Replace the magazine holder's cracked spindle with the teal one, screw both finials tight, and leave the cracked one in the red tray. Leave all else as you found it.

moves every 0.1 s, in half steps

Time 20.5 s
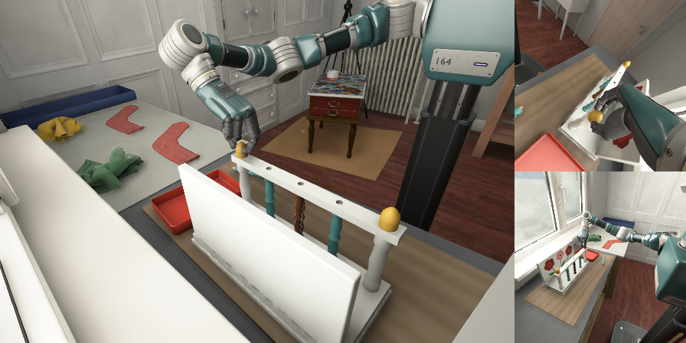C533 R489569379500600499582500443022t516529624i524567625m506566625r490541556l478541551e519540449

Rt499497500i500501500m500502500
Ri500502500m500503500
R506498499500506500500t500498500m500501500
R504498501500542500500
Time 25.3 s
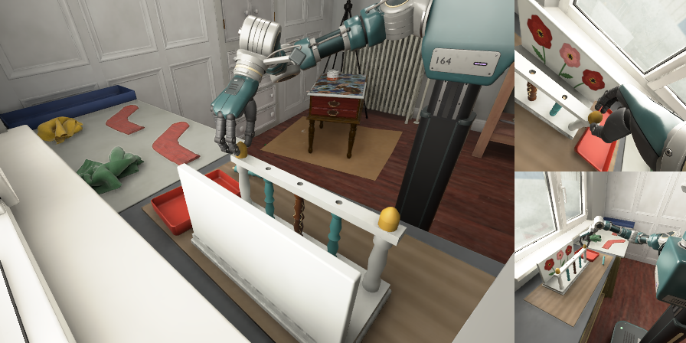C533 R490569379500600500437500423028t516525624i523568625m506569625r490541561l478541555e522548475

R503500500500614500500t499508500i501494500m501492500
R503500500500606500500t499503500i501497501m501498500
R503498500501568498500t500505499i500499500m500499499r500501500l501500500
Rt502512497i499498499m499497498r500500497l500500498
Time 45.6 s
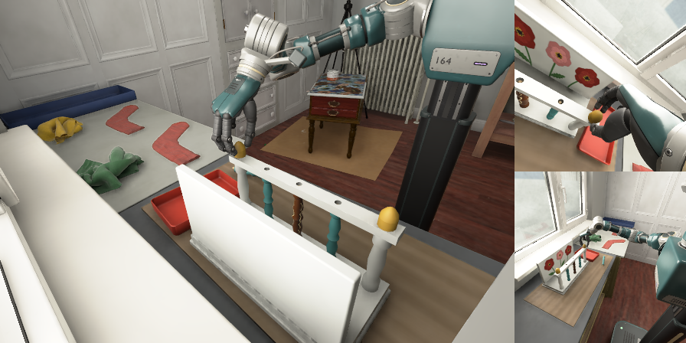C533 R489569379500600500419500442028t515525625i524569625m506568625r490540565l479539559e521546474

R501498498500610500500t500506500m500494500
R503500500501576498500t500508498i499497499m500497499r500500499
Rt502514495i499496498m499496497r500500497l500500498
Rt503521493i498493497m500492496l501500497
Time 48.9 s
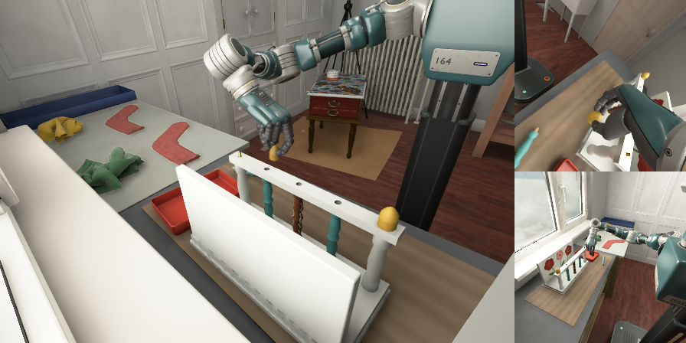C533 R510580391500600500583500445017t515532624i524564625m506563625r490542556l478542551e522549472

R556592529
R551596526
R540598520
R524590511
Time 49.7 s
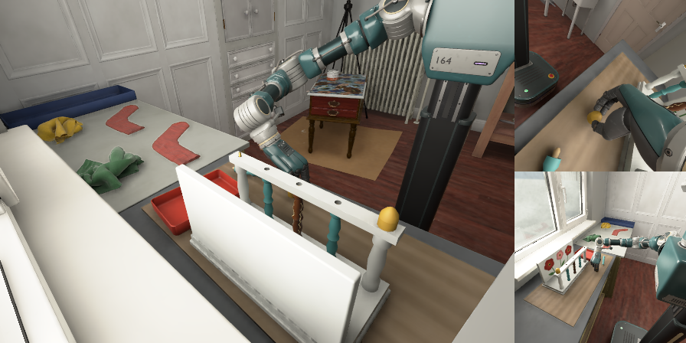C533 R521612396500600500583500444017t515532624i524564625m506563625r490542556l478542551e529559482

hold
hold
R503500500
R503502500
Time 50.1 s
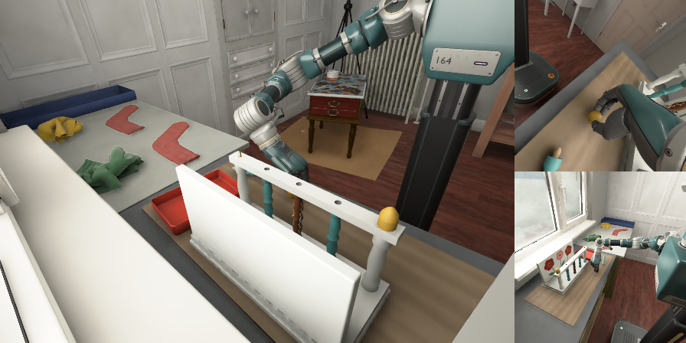C533 R521613397500600500583500444017t515531624i524563625m506563625r490542556l478542551e529559482

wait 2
R503500500
R503498500t501513496i499494498m500494498r500501500
Rt500505499i499498500m500498500
Rt500499500i500501500m500501500r500499500
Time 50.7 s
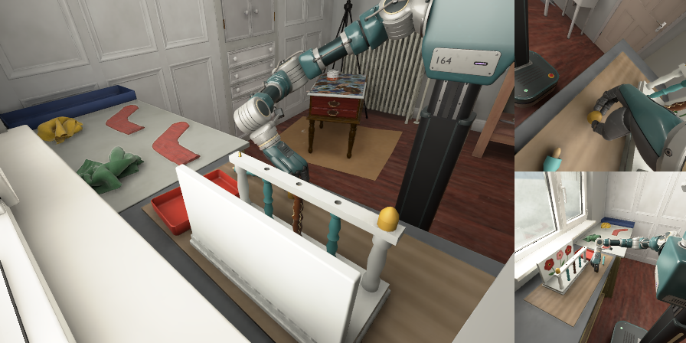C533 R521613396500600500583500444018t515531624i524564625m506564625r490543556l478542551e529559482

Rt500499500i500501500m500501500r500499500
Rt500498500i500502500m500502500
Rt500498500i500502500m500503500
Rt500493500i500506500m500506500r500500501l500499501
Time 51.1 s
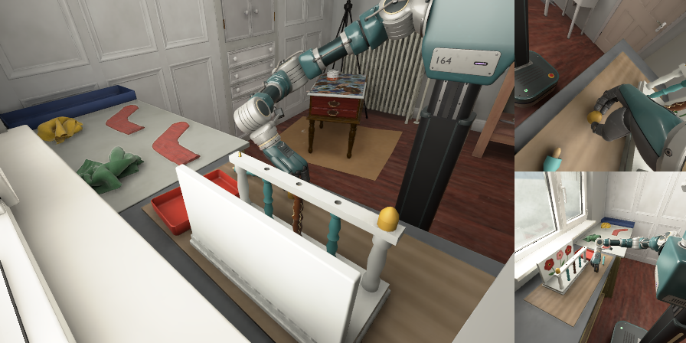C533 R521613396500600500583500444023t515529624i524566625m506566625r490542556l478542551e529559482

Rt500492500i500507500m500507500r500498503
Ri500505500r500499506l501498505
Rr500499504l500499503
Rr500500503l501499506
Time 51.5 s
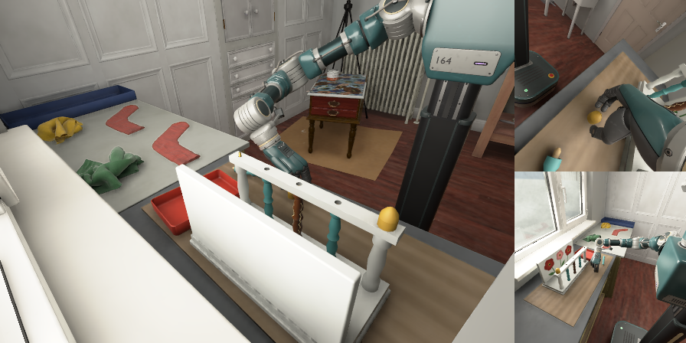C533 R521613396500600500583500444036t514521624i524573625m506572625r490540560l478540554e529559482

Rr500500502
Rr500500502l501499504
Rr500500502
Ri499501500r500500502
Rr500500502
hold
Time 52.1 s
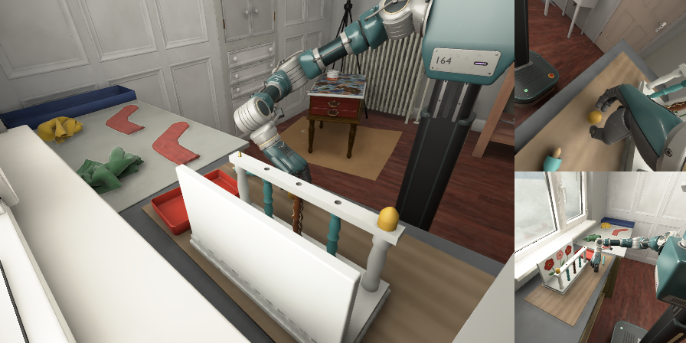C533 R521613396500600500583500444038t514521624i524573625m506573625r490540565l479539559e529559482

R503496500
R504478501
R506458502
R506438502
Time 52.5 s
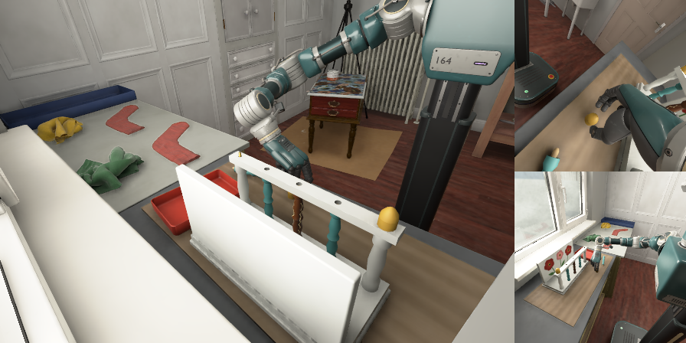C533 R521607397500600500583500444038t514521624i523574625m506573625r490540566l479539559e528558483

R507430498499502502500i500499500
R511432486494512501500
R518444473489524502500
R522456464483530502500
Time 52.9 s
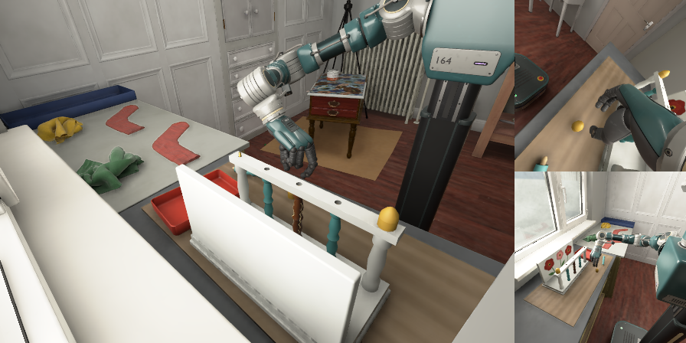C533 R523595393499600494576497435037t514521624i523573625m506573625r490540566l479539559e527554485

R523466462482532501500
R525468461482532501500
R525470461480534503500
R525470461480534503500
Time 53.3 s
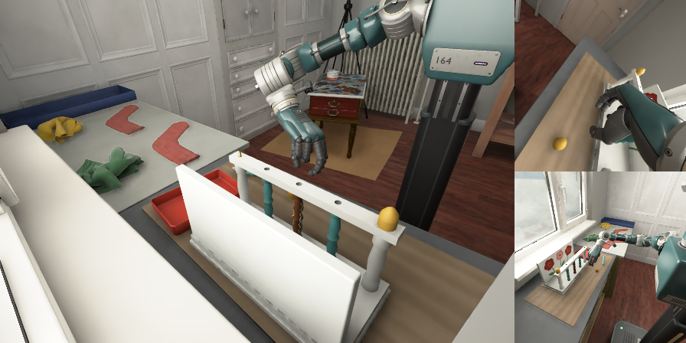C533 R527588384495598482559488420037t514521624i523573625m506573625r490540566l479539559e529554489

R525470461480534503500
R524470458483534502500
R524468458483534502500
R525470456484534501500
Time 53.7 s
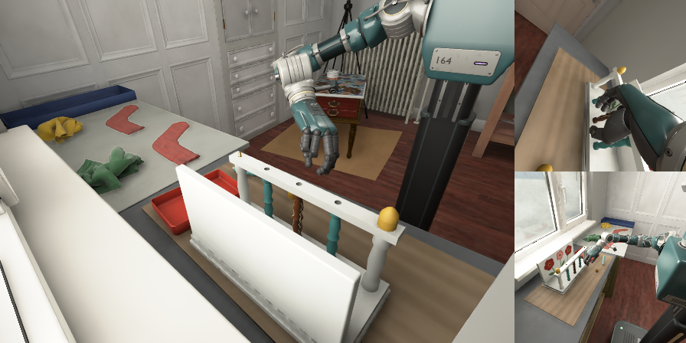C533 R532582375488595472538479410037t514521624i523573625m506573625r490540566l479539559e530555490

R524470455487536500500
R525470451488536499500
R521470448490536497500
R520470447492538497500
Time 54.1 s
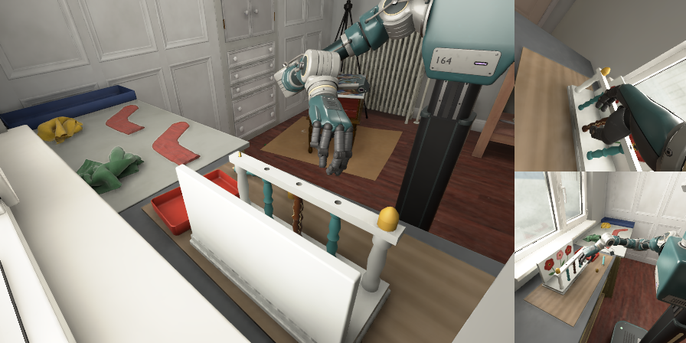C533 R535576366483593469518472406037t514521624i523573625m506573625r490540566l479539559e531562482

R518470446495538496500
R518470446498538493500
R518470446499538492500
R515472446503538490500
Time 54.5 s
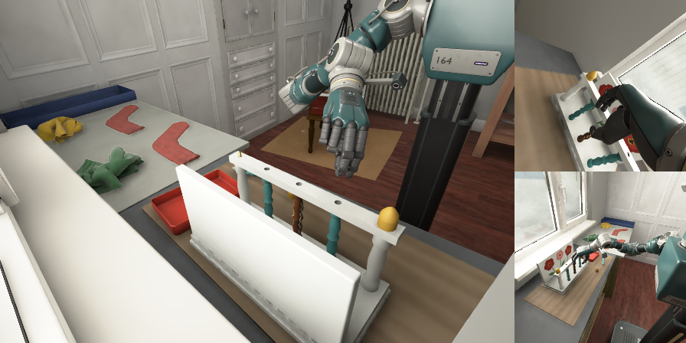C533 R539570355479594472491470405037t514521624i523573625m506573625r490540566l479539559e533569463

R514474445506536489500
R512476444507536488500
R512476444508534486500
R509476444509534484500
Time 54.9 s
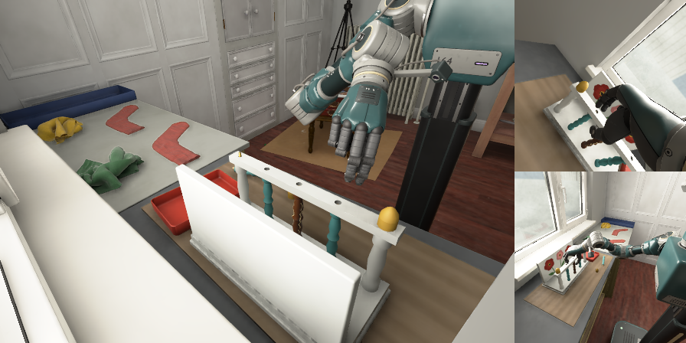C533 R541565343483597483461478411037t514521624i523573625m506573625r490540566l479539559e536569441

R509476444509532484500
R511478446509532484500
R511478446509532484500e513454417
R511476446509534484500e505440424
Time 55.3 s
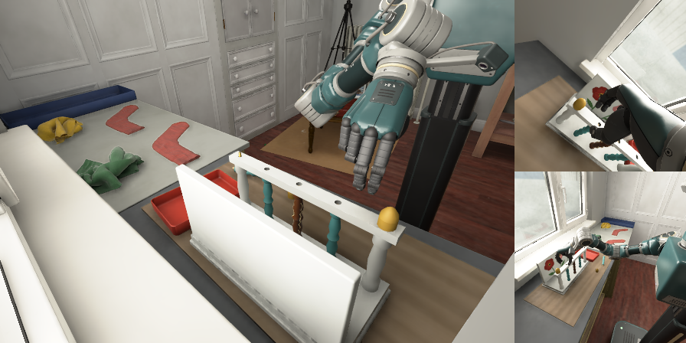C533 R543560331491599494439490421037t514521624i523573625m506573625r490540566l479539559e540563422

R508476446508532486500e506434429
R510478450508528486500e509436439
R509482459506524489500e508444453
R507488478504514495500e505466474
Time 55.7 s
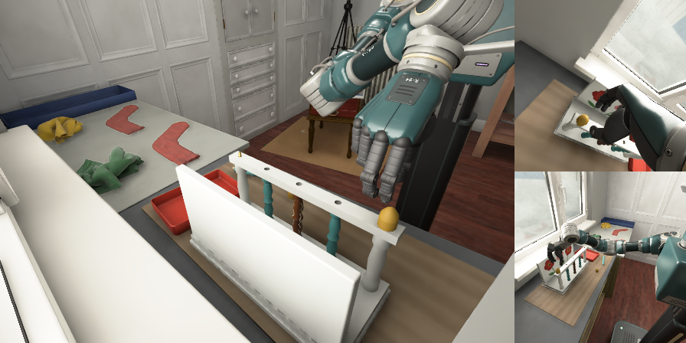C533 R544557323499600500426499433037t514521624i523573625m506573625r490540566l479539559e541550410

R505496494501506498500
hold
hold
hold
hold
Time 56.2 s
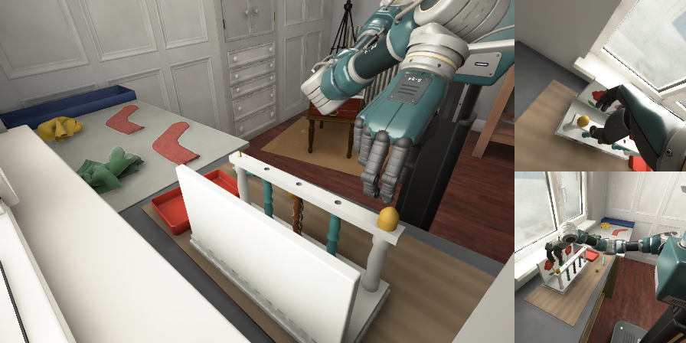C533 R544556322500600500424500435037t514521624i523573625m506573625r490540566l479539559e542548408

hold
R506518499500498500500e492498507
R507536498e488498513
R507546498502498501500e485498516
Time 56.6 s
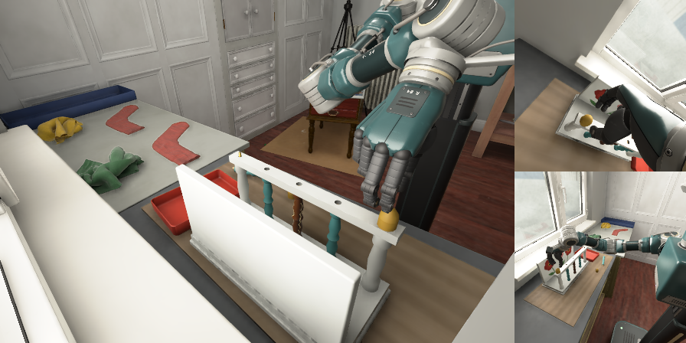C533 R545561322500600500424500435037t514521624i523573625m506573625r490540566l479539559e540548410

R507544498e486498515
R504540501e492504511
R504530501
R504518501
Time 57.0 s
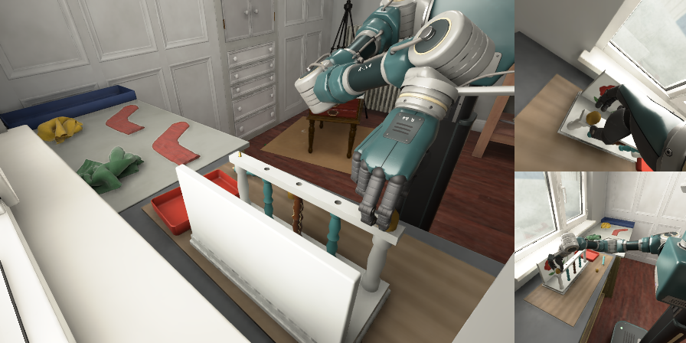C533 R545569322500600501425500434037t514521624i523573625m506573625r490540566l479539559e538549412

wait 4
Rt501501500i500501500
Rt501507499i500498500m500497499r500500499l500500499
R504500501t500502500i500499500m500498500r500500501l499500500
Rt500504500i500497500m500496500l500500501
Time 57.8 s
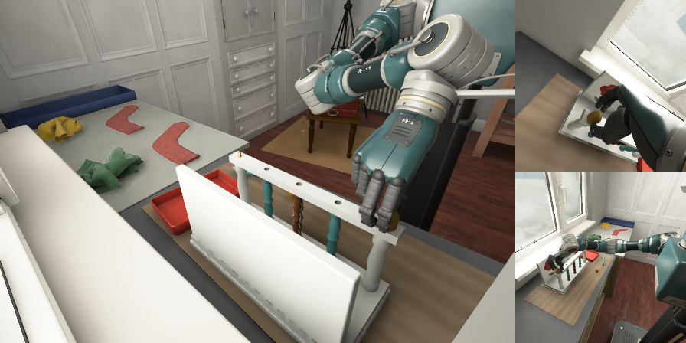C533 R545569322500600501425500434033t515524624i523572625m506571624r490540565l479539559e539550413

Rt500503501i500497501m500496501l500500501
Ri500496500
Rt500504500i500496500m500496500
Rt500500499i500495500m500495500
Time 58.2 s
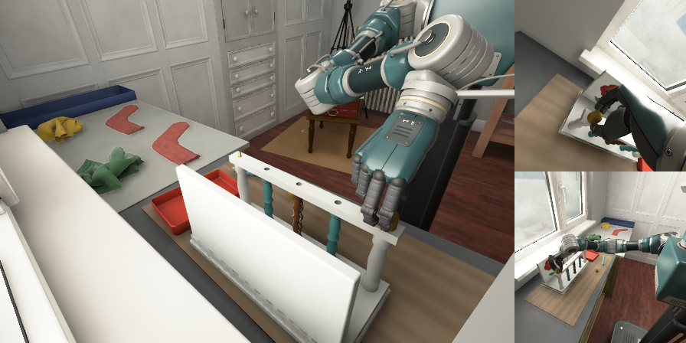C533 R545569322500600501425500434026t515527625i523568625m506567625r490540566l479539560e539550413

Ri500496500m500495500
Ri500495500m500495500
Rt500499500i501500500m500495500
Rt501508499i500496499m500497499r500500499l500500499
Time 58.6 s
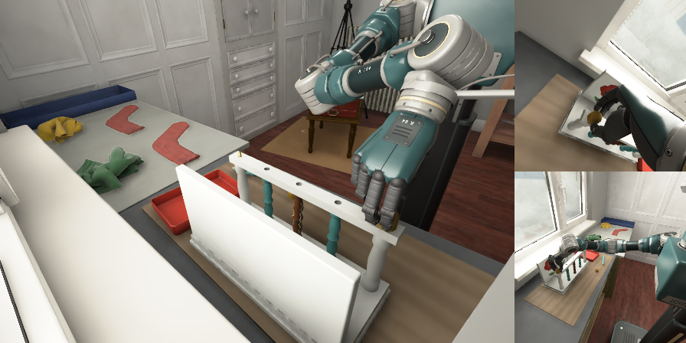C533 R545569322500600501425500434023t515525624i524565626m506561626r490540566l479539560e539550413

Rt502519495i499491497m500492496r500500497l501500497
R504500501500494500500t502520494i498490497m499492495
R503498500500468500500t501518495m499491496r500500497l501501497
R503498500500438500500t501518495i498489497m499490496r500500497l501500497
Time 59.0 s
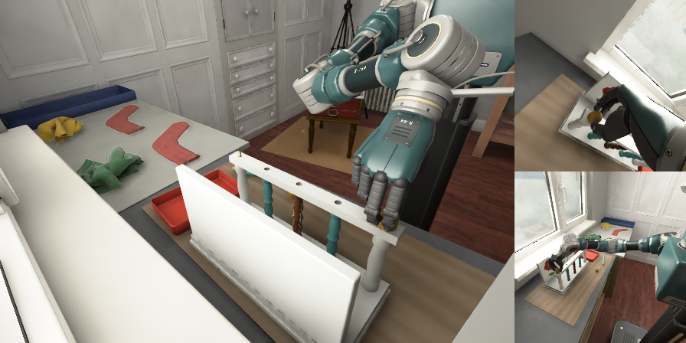C533 R545569322499600501435501424019t515529624i523564625m506560625r491540563l479539556e537550414

R503498500498422499500
R502498501498418499500t502520494i499487496r500500497l500500498
R502498501498418499500t502523492i498486495m500489495r500500497l500500498
R502498501500424500500t502525491i498485495m500488494l500500498
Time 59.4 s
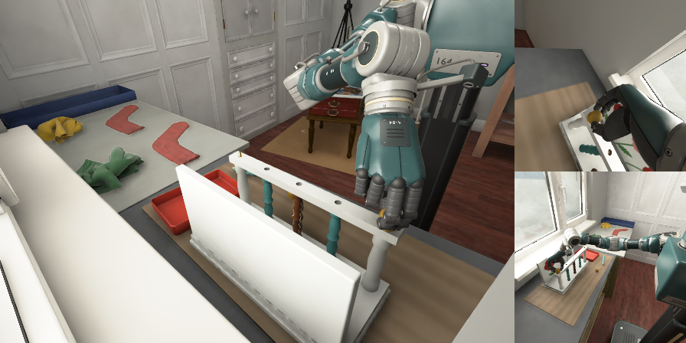C533 R545569322500600501480501402018t516529624i524564626m505560625r491540560l479539554e533550421

R503498502500450500500t502526491i497484495m500487494r499501497l500501498e490488510
R503498502
Rl500501499
R503498502500500500500
Rt501525491i498483494r500502499l500501499
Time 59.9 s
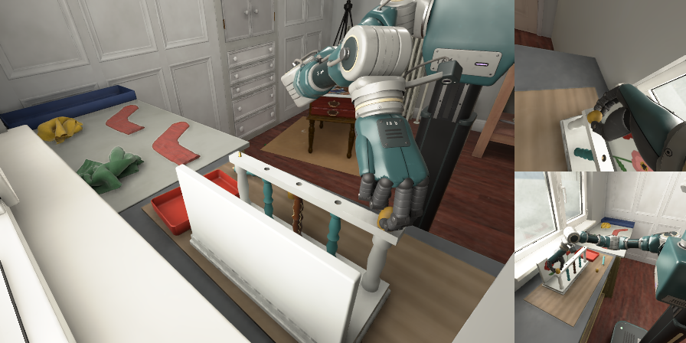C533 R545569322500600500502500400018t516530624i524564626m506561625r490541557l479541552e531548423

hold
R504500501500494500500t501523491i498484494m500487494l500501499
R504500501500460500500t501522492i497485495m500488494r500501499
R503498500500422500500t501520493i497486495m500489495
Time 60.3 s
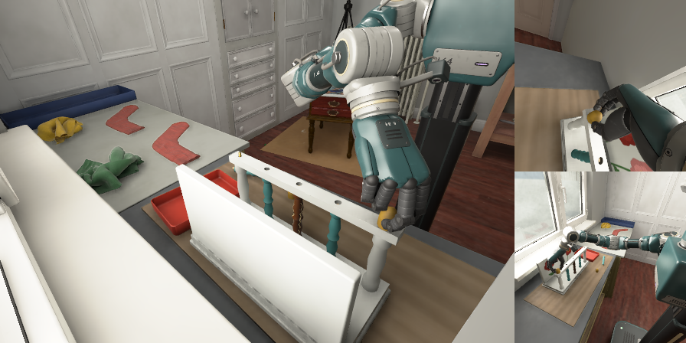C533 R545569322500600500513500401018t515530624i525564626m506561625r490543556l478542551e531548423

R503498500500400500500t501519493i497487495
R503498500500394500500t501519494i498487496
R502498501500394500500t501519494m499490496
R502498501500398500500t501518494
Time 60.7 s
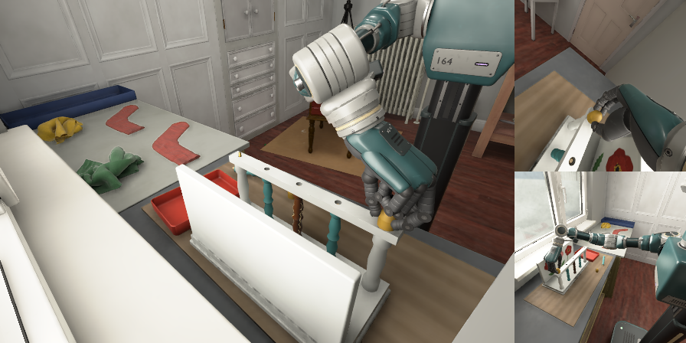C533 R545569321499600500581500441018t515530624i525564626m506561626r490543556l478542551e535542413

R502498501500416500500
R502498501500436500500
R502498501500448500500
R503500500502452501500t500514495i497489496m500492496
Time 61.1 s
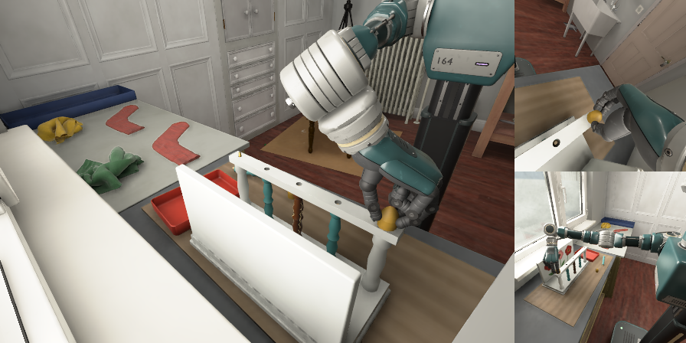C533 R545569321500600499598500482018t516530624i525564626m506561626r490543556l478542551e544532399

R502498501502468501500t500506499i499495499m500497499
Rt500499500i501500500m500501500e524466478
Ri501501500
Rt499499500i500502500m500502500
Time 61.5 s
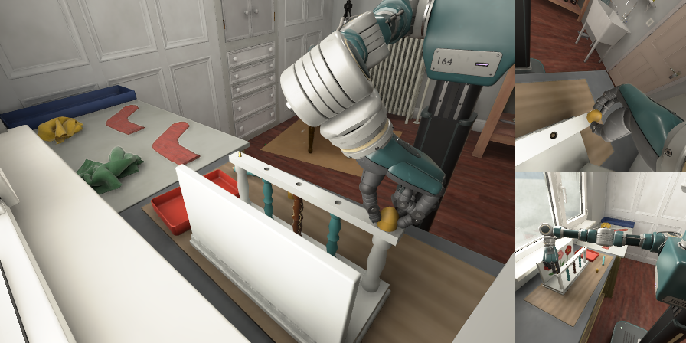C533 R544569321500600499600500492022t516529624i526567626m506563626r490543556l478542551e550525394

Rt499498500i499501500m500502500
Rt499495500i499503499m500504499r500500501
Rt500497500i499503499m500507499r500499502l500499501
Rt500498500i499502499m500505499r500498506l500498505
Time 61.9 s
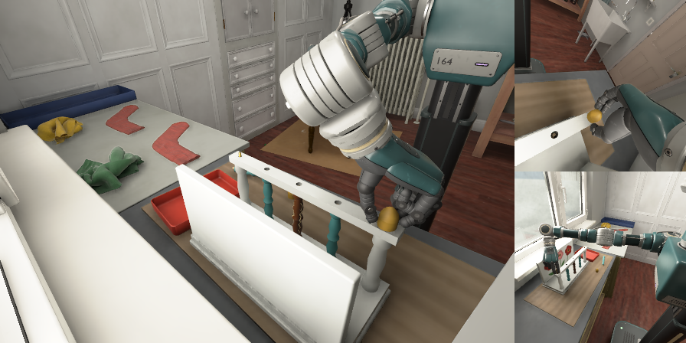C533 R544569321500600500600500492029t515525624i524570625m506567625r490542557l478541551e550525394

R506498505i499500500r500499504l500499504
R507500508r500499506l501499506
R505500506r500499505
Rl501499504
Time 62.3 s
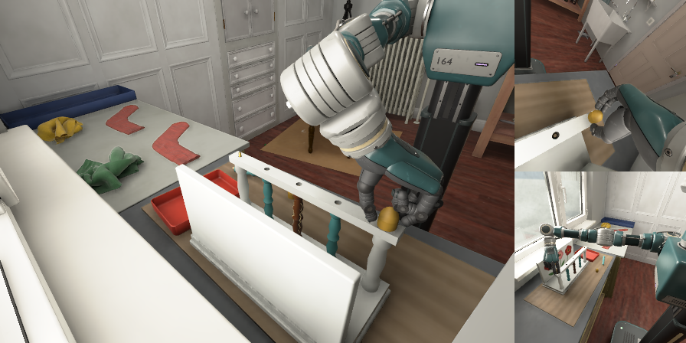C533 R544569321500600500600500492030t515525624i523570625m506570625r490540564l479539558e548526395

hold
Rr500500501
R505500504500508500500
R502500504500530500500
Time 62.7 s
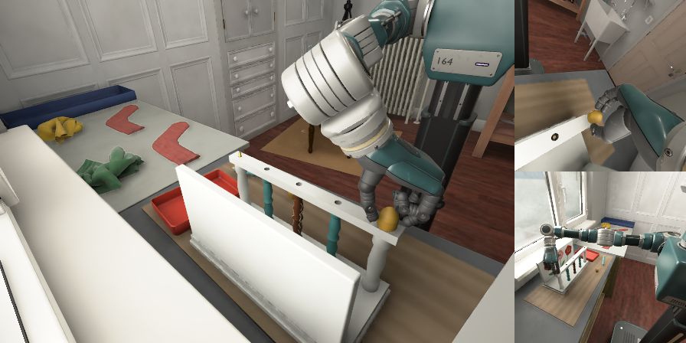C533 R545569321500600500599500488030t515525624i523570625m506570625r490540566l479539559e548526395

R501500506500550500500
R501498506500560500500e442544567
R504498505500572500500
R505498504502590501500
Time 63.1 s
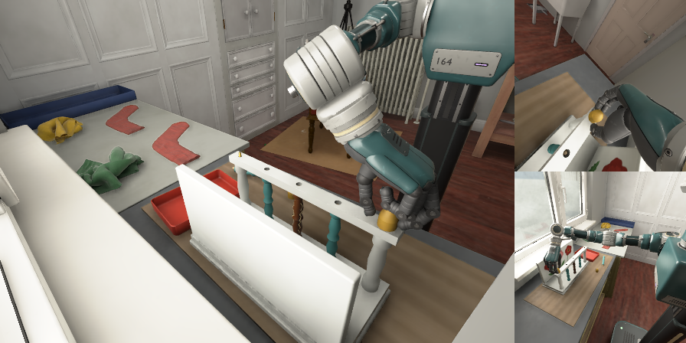C533 R544569322499600500583501444030t515525624i523570625m506570625r490540566l479539559e536536409

R506498502502604501500
R506498502500608500500
R506502502500608500500e488540546
R504502501500612500500e518566513
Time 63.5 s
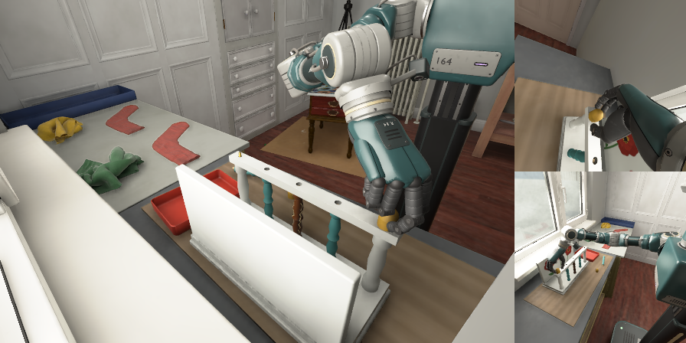C533 R545569323499600501522501402031t515525624i524570625m506570625r490540566l479539559e529543423

R504502498500616500500i500499500e531562488
R501500498500620500500
R503498500502620501500t500503500i500496500m501497500
R503500500502618501500t500508500i500491500m501491500
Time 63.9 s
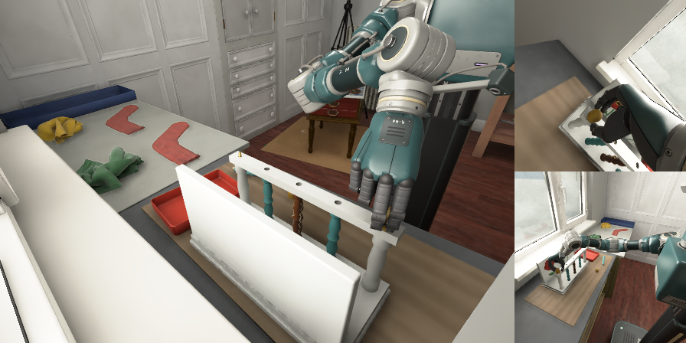C533 R545569322500600501451501413029t515525624i524569625m506569625r490540566l479539559e535551419

R506498499502604501500e534476438
R504498501502562501500t500502499i499499499m500501499
R502500501t503509497i499497498m499500498r500500497l500500498
R502500501502500501500t504517494i498493497m499496497
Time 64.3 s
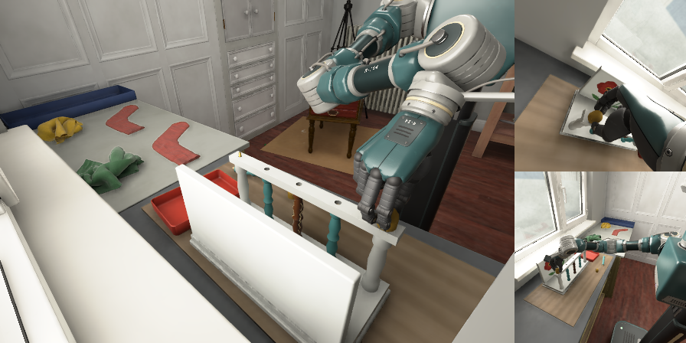C533 R545569322500600500417500445022t514528624i524566625m506565624r490540565l479539559e539549411

R502498501502482501500t503516495r500500497l501500497
R500498500502442501500t503517495i499490497m500494498r500500497l501501497e471494536
R500498500500406500500i499489497m500495499r500500497e462502554
R500498503500388500500r500500497l500500498
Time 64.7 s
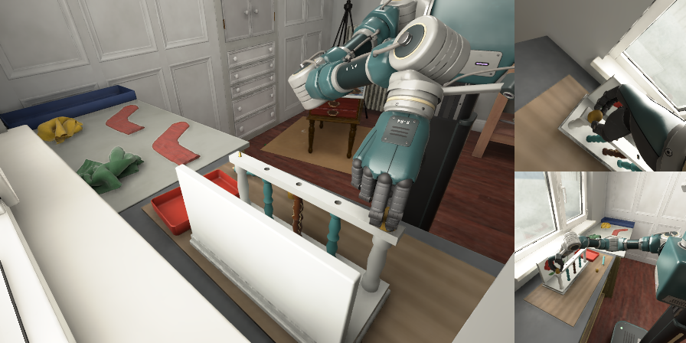C533 R545569322500600501450501414019t516530623i524566625m506563624r490540561l479540555e535548417

R502498501500384500500t502517495i498489497m500495499r500500497l500500498
R502498501498384499500i498487497m500494498l500500498
R502498501498386499500
R503498502498388499500t501515495r499501498l500501498
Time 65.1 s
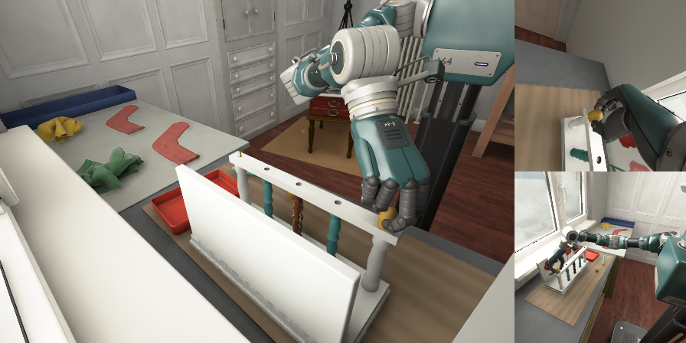C533 R545569322499600501527501404019t516532623i524567626m506563624r491540558l479540553e531547423

R504498501500388497500
R504498501500386497500
R504498501498386499500r500502499l500501499
R506496502498404499500
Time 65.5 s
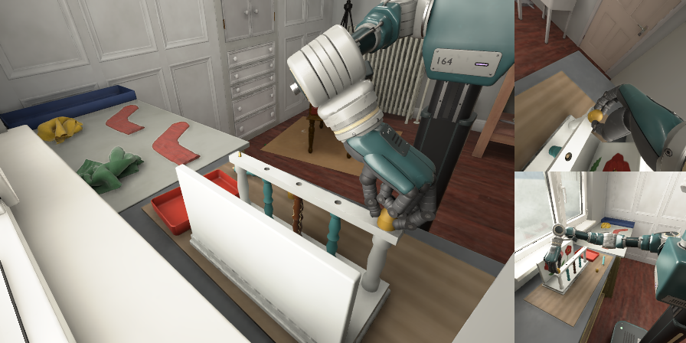C533 R544569321499600500587501451019t515531623i524566626m506563624r490542556l478541551e536540411

R506498502498426499500
R503498502500438500500
R503498502500446500500t501512497i499490497m500495498
R505498504500466500500t501504499i500497499m500498499e546448452
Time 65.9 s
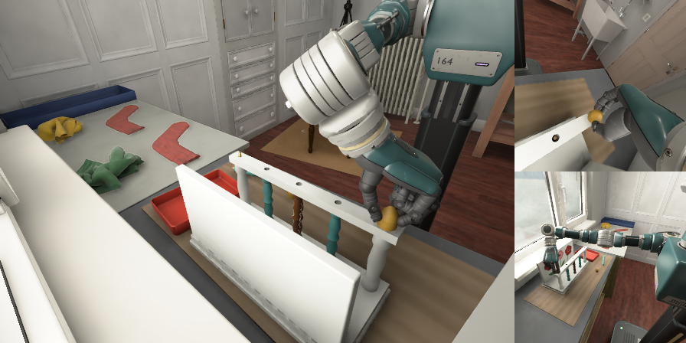C533 R544569321500600500600500490019t515531624i524566626m506563624r490542556l478542551e547529397

Rt500499500i500501500m500501500
Ri500502500m500502500
R504498505500502500500t500499500i499502500m500502500
Rt500498500i499502500m500502500
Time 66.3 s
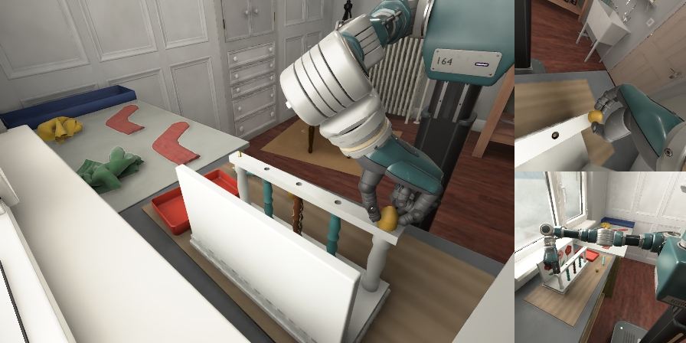C533 R544569321500600500600500492023t515529624i524568626m506565624r490542556l478542551e548526395

Rt500497500i500502500m500503500
R503500502500504500500t500498500
R503500502502524501500i500501500
R503500502502546501500t501499500r500498503l500499501e446538555
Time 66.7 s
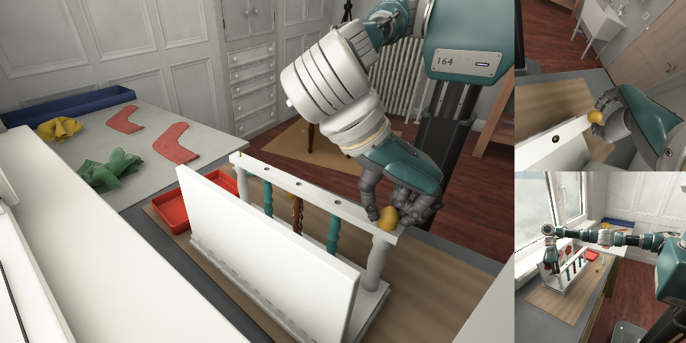C533 R544569321500600500598501481027t514527624i524570626m506568624r490542556l478542551e546528397

R502498507500558500500t501498501m500501501r500498506l501498505
R502498507500566500500i500499500r500498505l500499504
R505498504500584500500i500499499l500499503
R504500501502602501500t500499500r500500502l501498503
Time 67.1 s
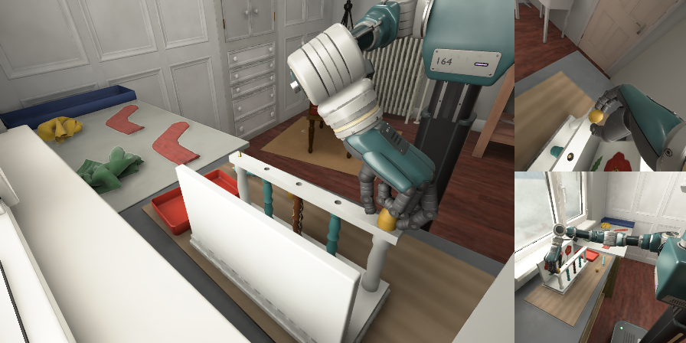C533 R545569322499600501575501434030t515525625i523569625m506569625r490540562l478540555e534537412

R506500502500608500500r500500502l501499503
R506500502500608500500r500500502e479532554
R506500502500610500500r500500502e508556523
R504500501500616500500r500500502l500500501e528564496
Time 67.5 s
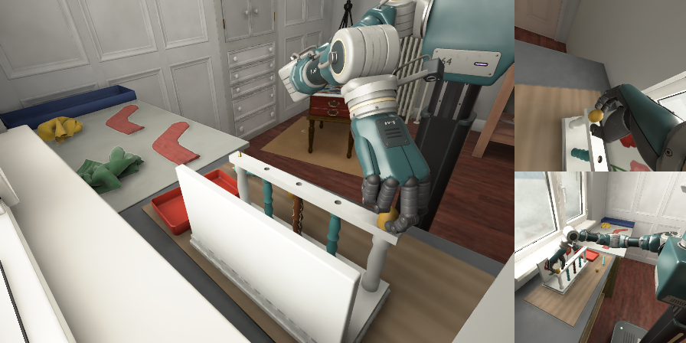C533 R545569323500600501508501400030t515524624i524570625m506569625r490540564l479539558e530545424

R503502500502618501500l500500501
R501500498502618501500t500502500i500499500m500498500r500500501l500500501
R503500500502618501500t500508500i500493500m500492500
R506500499502614501500t500509500i500491500e538480433
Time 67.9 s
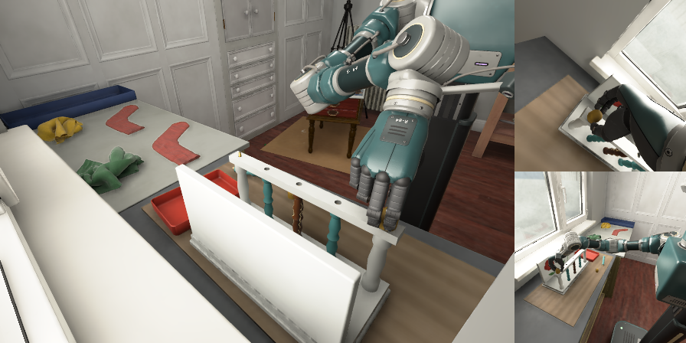C533 R545569322500600500432500427022t515528625i524567625m506564626r490540566l478539559e536551417

R506498499502576501500t500505499i500498500m500498499e521468453
Rt502510496i499496498m500497497r500501498l501501498e500468480
Rt504518493i498494497m500494496r500500497
R502498501502492501500t504518494i499492497m500493497r500500497l501501497e490484503
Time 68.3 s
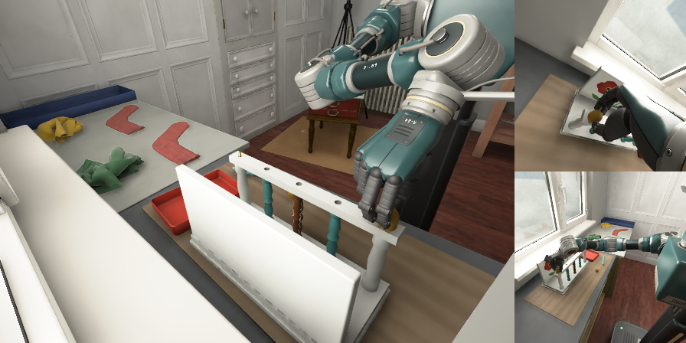C533 R545569322500600500417500444020t514530623i524566625m506563624r490541564l479539558e538546411

R501498498502456501500t504518495i499491498m500493498r500500497e474488528
R501498498500414500500r500500497l500500498e464502551
R502498501500390500500r500500497l500500498
R503498500500384500500r500500497l500500498
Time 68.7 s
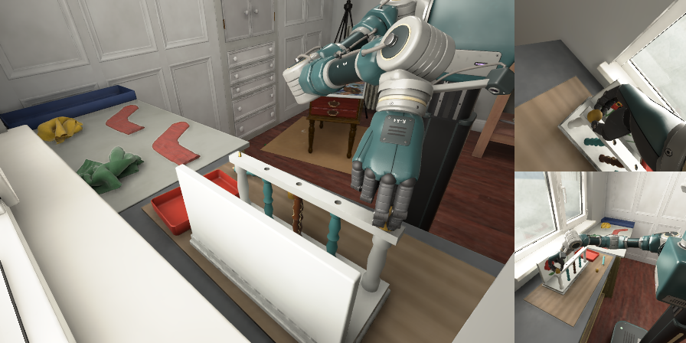C533 R545569323499600501463501407018t516531624i524567625m506563624r490540560l479540555e532546420

R504498501498386499500i498490497l500501498
R504498501500390497500i498489497r500501497l500501498
R504498501498394499500
R506498502498394499500
